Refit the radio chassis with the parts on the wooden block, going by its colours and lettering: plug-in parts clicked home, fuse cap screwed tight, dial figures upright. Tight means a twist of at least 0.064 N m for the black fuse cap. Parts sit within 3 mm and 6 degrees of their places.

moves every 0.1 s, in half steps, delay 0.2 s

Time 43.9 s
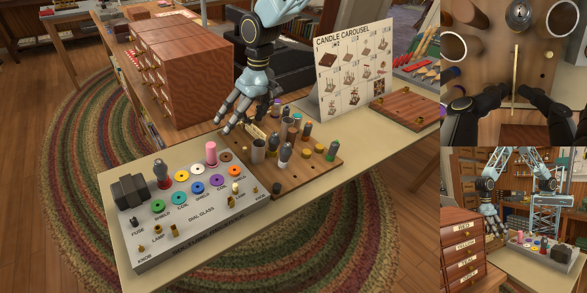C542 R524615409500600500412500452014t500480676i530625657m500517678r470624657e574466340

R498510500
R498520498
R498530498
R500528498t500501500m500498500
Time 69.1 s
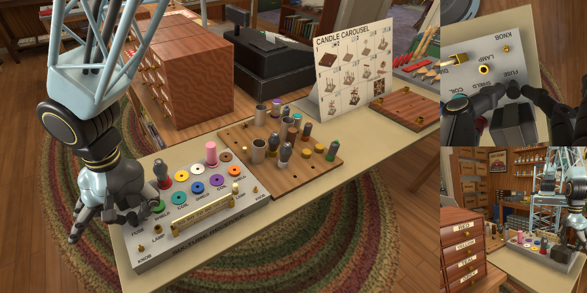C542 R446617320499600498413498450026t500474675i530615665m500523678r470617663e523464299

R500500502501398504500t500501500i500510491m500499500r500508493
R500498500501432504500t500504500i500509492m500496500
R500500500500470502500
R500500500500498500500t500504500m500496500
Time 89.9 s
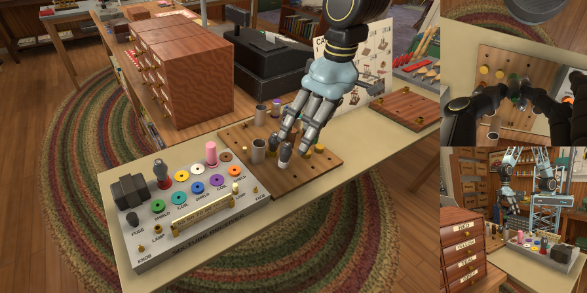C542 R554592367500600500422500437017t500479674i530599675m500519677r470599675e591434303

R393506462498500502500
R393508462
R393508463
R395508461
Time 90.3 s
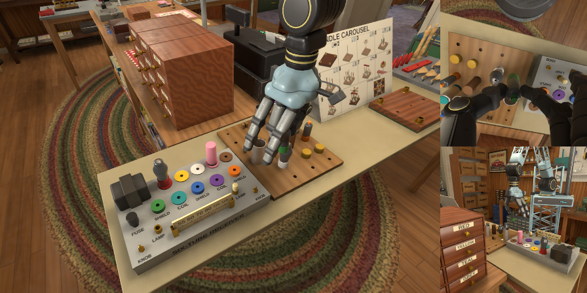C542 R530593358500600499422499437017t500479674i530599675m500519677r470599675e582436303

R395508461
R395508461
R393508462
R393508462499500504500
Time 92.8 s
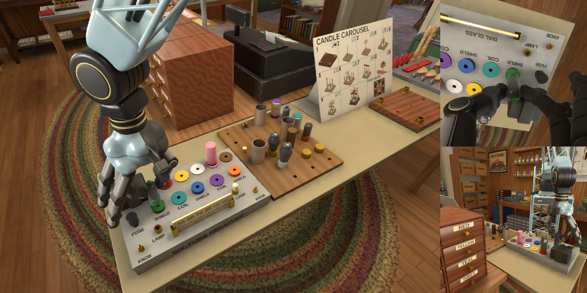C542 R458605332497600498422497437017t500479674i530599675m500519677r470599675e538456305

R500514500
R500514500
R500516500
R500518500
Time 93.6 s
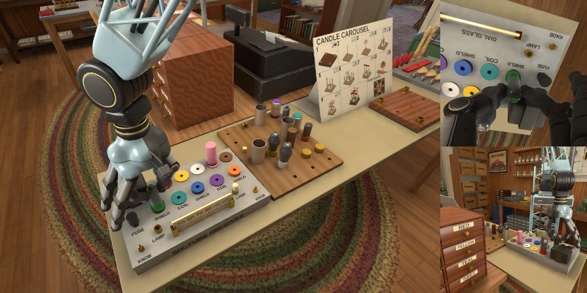C542 R458609332497600498422497437017t500480674i530599675m500519677r470599675e536458306

R500512500
R500502500
R500500500
hold
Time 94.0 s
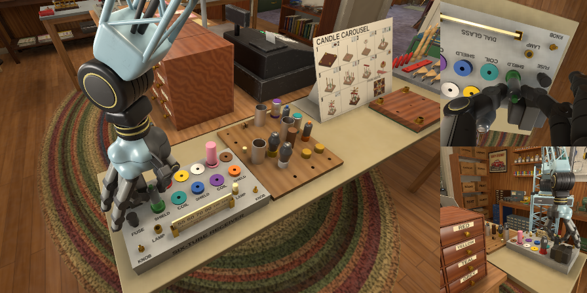C542 R458609332497600498422497437017t500480674i530599675m500519677r470599675e536457306

hold
R500500502t500517493m500471487
Rt500501500m500499500
R500498500t500499500m500500501
Rm500499500
Rt500500499m500499499
R500496500t500500499m500500499
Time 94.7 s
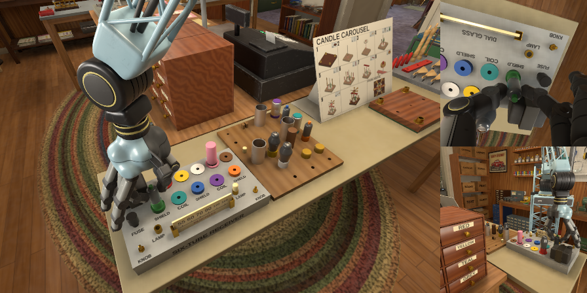C542 R458608332497600498422497437022t500477674i530599675m500522678r470599675e536457306

R500486502t500496499i500502499m500504499r500502499
R500470502t500493501i500513492m500506500r500513492
R502442502t500492501i500514491m500506500r500515491
R505422503t500495502i500514491m500504501r500514491
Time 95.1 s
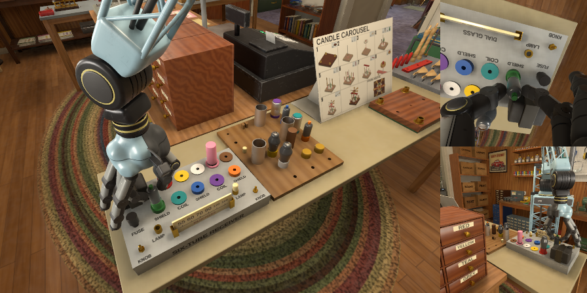C542 R458606332497600498422497437028t500474674i530603673m500525677r470603673e538456305

R510418512500498500500t500494501i500513490m500505500r500511492
R519434525t500492501i500511491m500507501
R532462541500496498500t500492500i500505495m500508500r500505495
R543486553500496498500i500505496r500505496
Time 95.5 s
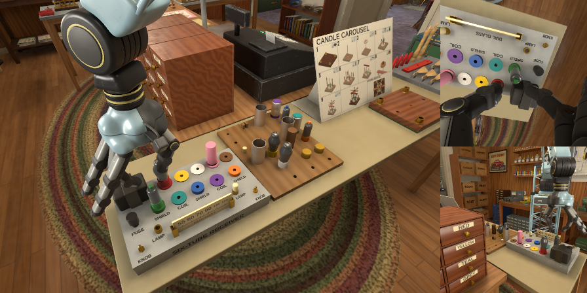C542 R460590336497600498423497436044t500465676i530619662m500533678r470619662e545449302

R554504567500494498500t500497500i500503497m500503500r500505496
R561512576500494498500
R566518581500494500500i500505496r500504496
R569518583502494500500
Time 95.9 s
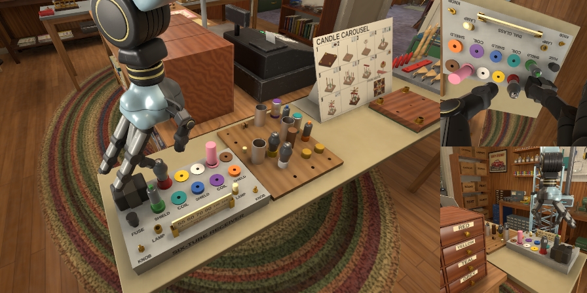C542 R470590347498600498426497433052t500461675i530618663m500537678r470623659e551449307

R571518584502494500500
R571518584502494498500i500505496
R570518586500494498500
R570518586500492500500i500502498
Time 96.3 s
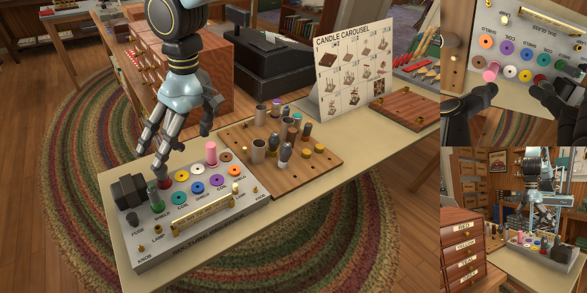C542 R484594364498600498429498430052t500461675i530623659m500537678r470624657e558450315

R571516586502492500500
R571516584502494500500e527516534
R569518584502494498500e525518536
R569518584502494498500
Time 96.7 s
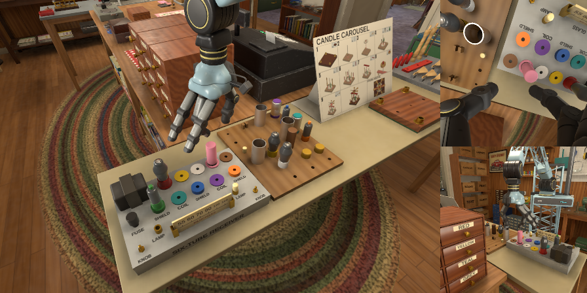C542 R498597382499600498432498426052t500461675i530625657m500537678r470624657e565454323

R570518586502494500500
R569518584502494500500
R569518584502492500500
R571520584502492500500
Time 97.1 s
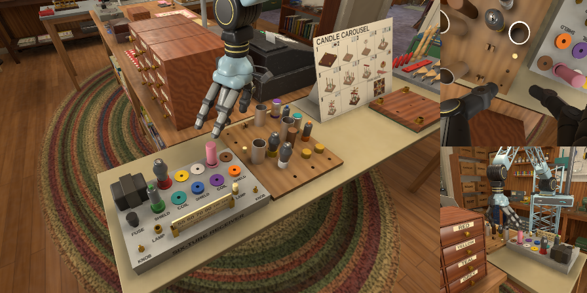C542 R512601399499600499436499423052t500461675i530625657m500537678r470624657e572459332

R571520584502494500500
R567522583502494498500
R559522572502494498500
R548522558502496500500
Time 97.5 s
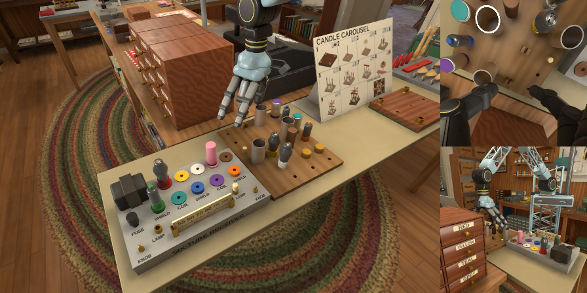C542 R527605418500600499440500420052t500461675i530625657m500537678r470624657e579466341

R531520535
R514516518
R501510504
hold
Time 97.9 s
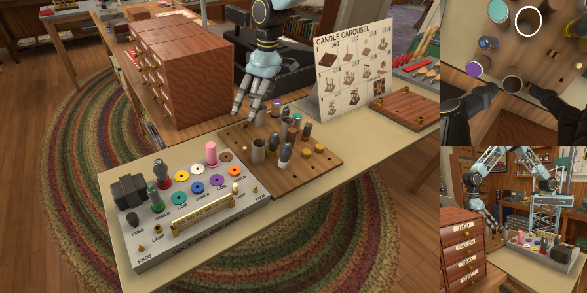C542 R533609425500600500441500419052t500461676i530625657m500537678r470624657e582471346

hold
hold
R500500500
hold
R500502500
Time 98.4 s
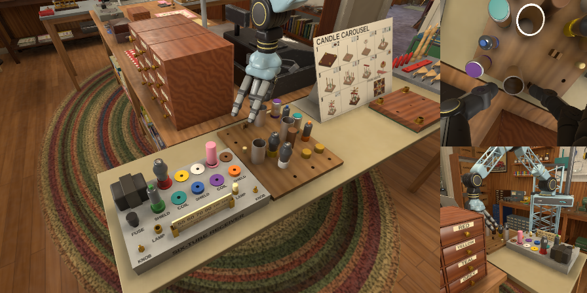C542 R533609425500600500441500419052t500461675i530625657m500537678r470624657e582471346

R500512500
R500522500
R500530500
R500530500t500501500m500499500
R500524500t500505500m500495500
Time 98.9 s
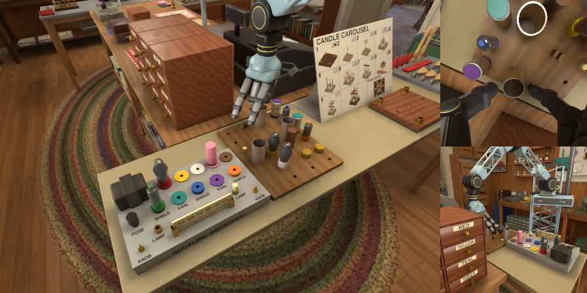C542 R533614425500600500441500419052t500461675i530625657m500537678r470624657e581473347

R500514500t500508500m500492500
Rt500511500m500489500
Rt500502500i500499501m500496499r500500501
R500500500t500508498i500495504m500487496r500495504
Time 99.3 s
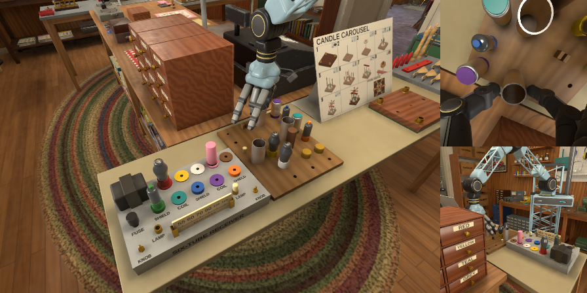C542 R533617425500600500441500419038t500469676i530625657m500530678r470625657e581475349

Rt500514496i500493506m500477492r500493506
Rt500519494i500493506m500472490r500490508
Ri500492506m500474490r500494505
Rt500520494i500492506m500472490r500496503
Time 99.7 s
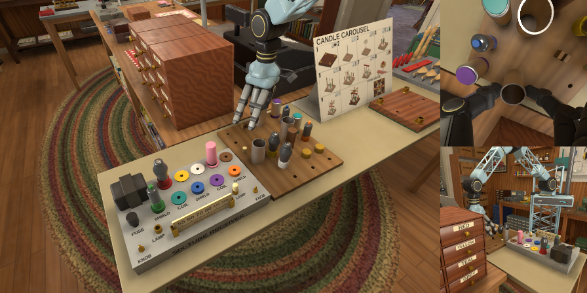C542 R533617425500600500441500419035t500469675i530618663m500527677r470613667e581475349

R500492500i500492506r500498501
R500480498t500519494i500492505r500498502
R494460491i500492505r500498502
R484436481i500494504r500497502
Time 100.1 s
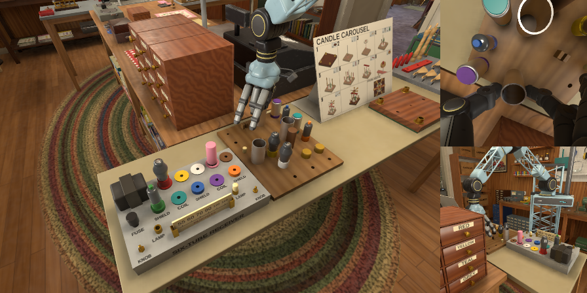C542 R533615425500600500441500419035t500470675i530609669m500528677r470610669e581474348

R471424465500502500500i500493504r500499501
R458424449500504500500i500496502r500498501
R446436433498506500500i500498501r500499500
R439446426498506498500i500498501r500501500
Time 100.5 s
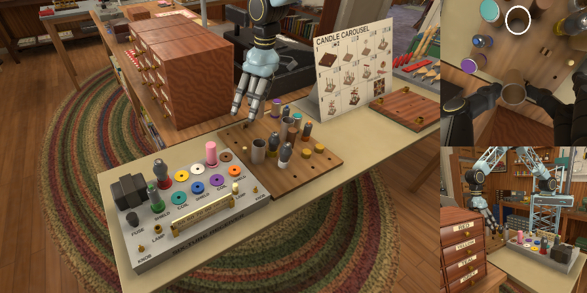C542 R526600417500600501440500420035t500470675i530600674m500528677r470605672e580465340

R434456421498506498500
R434464419500506500500
R433472415500506500500r500500499
R431476416500506500500i500499500r500497502
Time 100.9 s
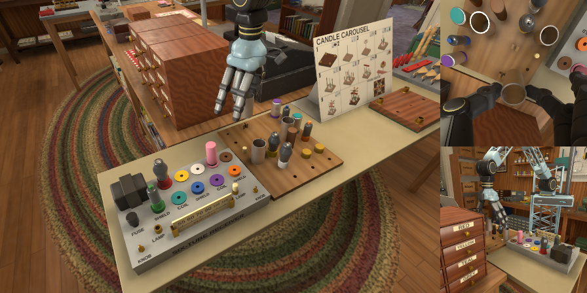C542 R515592403500600500437500423035t500470675i530599675m500528677r470607671e575456330

R429480416498506500500r500495503
R431482416498508500500i500498500r500494503
R433482415498508500500i500497501r500498501
R430482414498506500500i500497501r500498501
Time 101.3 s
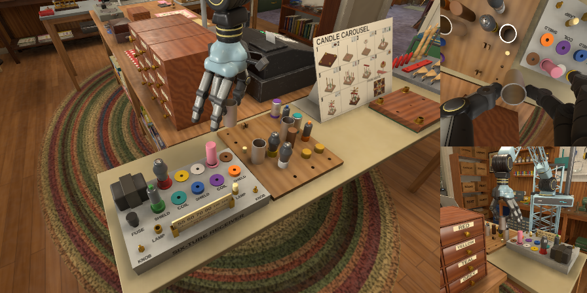C542 R499587384500600500432500426035t500470675i530597675m500528677r470601674e568450321

R431482416498506500500r500497501
R431482416500506500500
R430482414500506500500
R430484414498506502500r500497501
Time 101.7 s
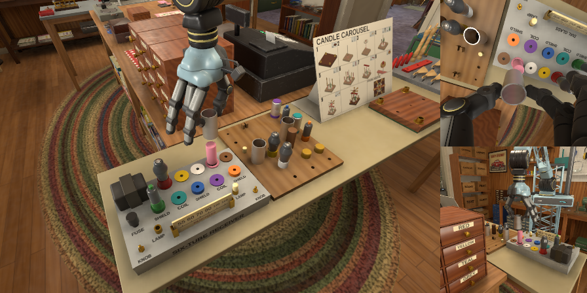C542 R487584368500600500429500429035t500470675i530595676m500528677r470598675e562447312

R431484416498506502500
R431486416498508500500
R429490414498506500500
R430496414498506500500
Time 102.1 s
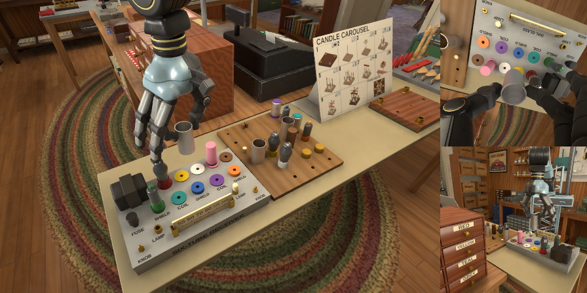C542 R471581349500600500426500433035t500470675i530595676m500528677r470595676e555445305

R438504422500506500500
R446514433500506500500
R460522453
R479524477
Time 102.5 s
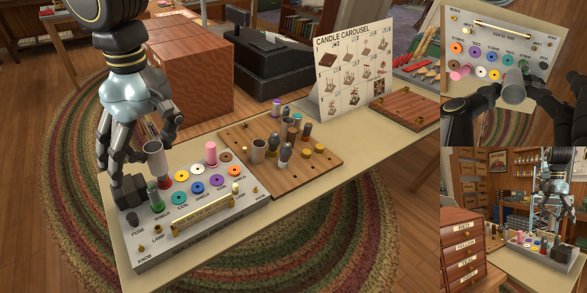C542 R459583334500600500423500436035t500470675i530595676m500528677r470595676e548446299

R495520493
hold
hold
hold
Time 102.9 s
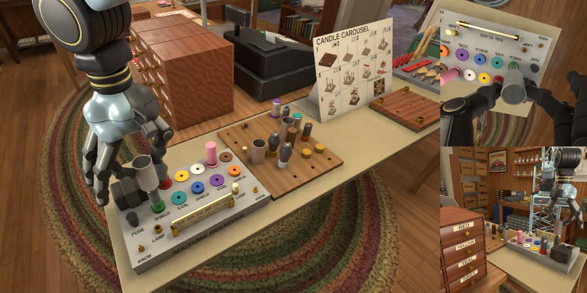C542 R458586332500600499423500436035t500470675i530595676m500528677r470595676e545448299

hold
hold
R500500500
hold
R498502500
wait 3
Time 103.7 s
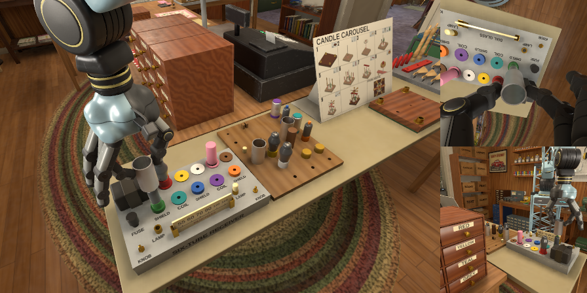C542 R457586332500600499423499436035t500470675i530595676m500528677r470595676e545448299

R502500502
R502504502502502500500
R500520502
R500538500
R500558500
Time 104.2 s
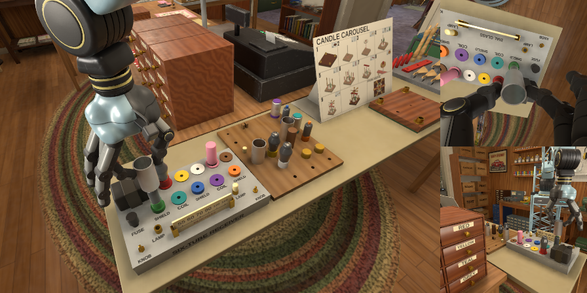C542 R458587332500600500422500437035t500470675i530595676m500528677r470595676e544448299

R500566500
R500564498
R500554498
R502538500
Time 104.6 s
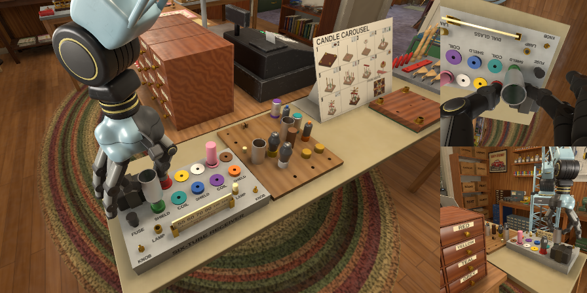C542 R457600332500600500422500437035t500470675i530595676m500528677r470595676e539454303

R502526502
R500520502
R500516500
R500512500
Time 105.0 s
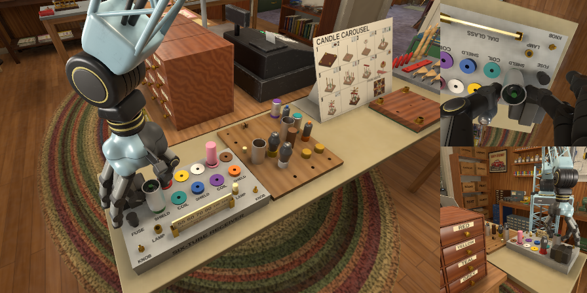C542 R458607332500600500422500437035t500470675i530595676m500528677r470595676e536457304

R500512500
R500510500
R500508498
hold
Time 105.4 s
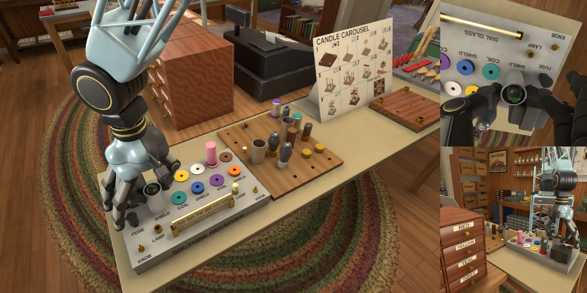C542 R458609332500600500422500437035t500470675i530595676m500528677r470595676e535458305

R500502500
hold
hold
hold
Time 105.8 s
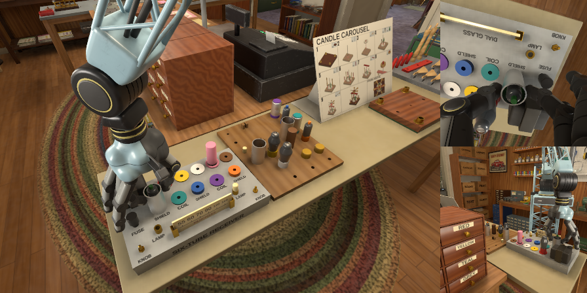C542 R457609332500600500422500437036t500469675i530595676m500529678r470595676e535458305

Rt500510497m500485496
Rt500499500m500499500
Rm500501500
hold
Rt500499500
Rm500500499
Rt500496500m500503500
Rt500495500m500504500
Rt500496500i500502499r500502499
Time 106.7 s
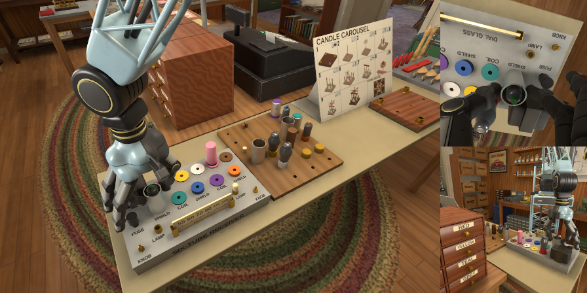C542 R457610332500600500422500437042t500466676i530595676m500532678r470595676e535458305

Rt500498500i500515492r500515492
R500498500t500497500i500517491m500503500r500520489
R500496500i500516490r500519488
R500488500i500515490r500515489
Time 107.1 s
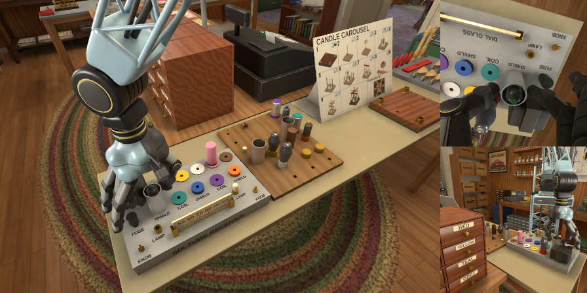C542 R457610332500600500422500437049t500463676i530609669m500535678r470611668e535458305

R502476500i500513491r500510492
R502452500i500509493r500507494
R502422502i500504496m500501500
R508406511t500503500m500497500
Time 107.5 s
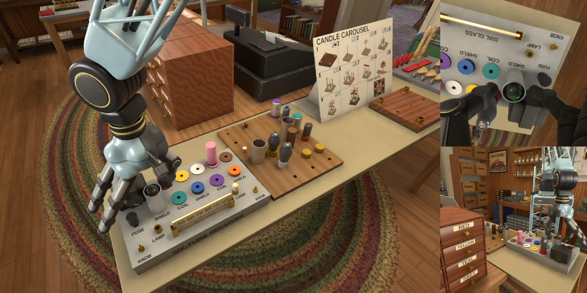C542 R458603332500600500422500437052t500461676i530623659m500536678r470623658e537456304

R518412521t500504499i500500499m500494499r500499500
R529438533t500501500i500501499m500499500r500501500
R539470545t500502500m500498500
R552496559500502498500t500508499i500498502m500489498r500497503
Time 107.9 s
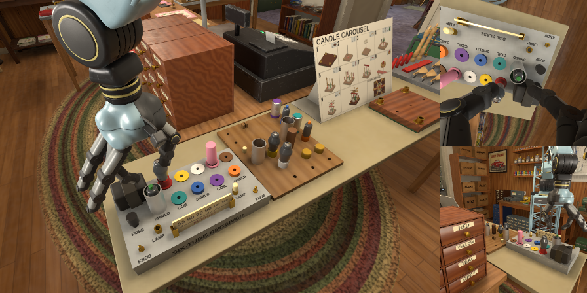C542 R461588336499600501423500437046t500464675i530623657m500533677r470623658e546448301

R562510570t500500501i500501500m500500501r500501500
R568514579500502500500t500499501
R575516583500502500500i500501499
R578518587
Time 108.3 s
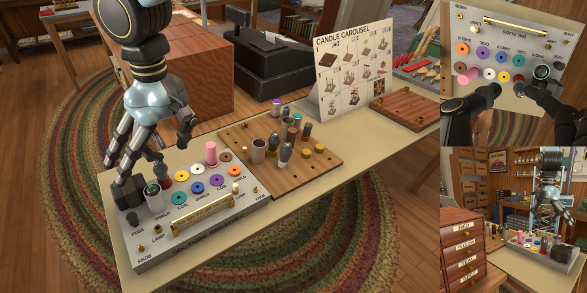C542 R474589351500600500422500438043t500465676i530625657m500532678r470625657e552447306

R578520587500502500500t500499500m500501500
R578518587
R578518589500504500500
R578518589
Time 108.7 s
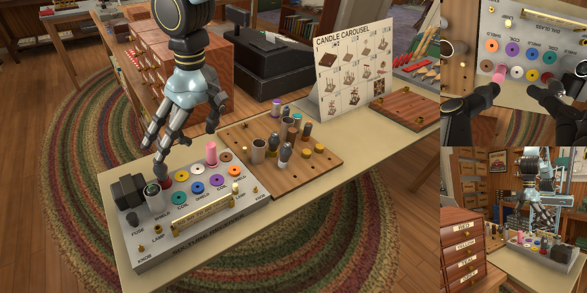C542 R490593369500600500421500438046t500464676i530624657m500533678r470625657e559449314

R578518587
R578518587502502498500
R578518587
R578518587502502500500
